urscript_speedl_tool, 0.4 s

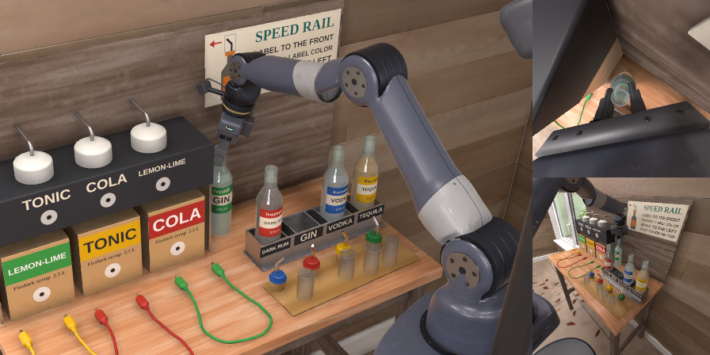R -60 922 1544, -26 97 4, 12 -1 99, 27. Base. Camera 1125, 2 53 85, 100 -5 0

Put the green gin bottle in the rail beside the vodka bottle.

speedl(in_tool([0.014, -0.001, -0.057, 0.01, 0.00, -0.02]), a=5)
rq_move(254)
set_base([0.000, 0.000, 0.000])
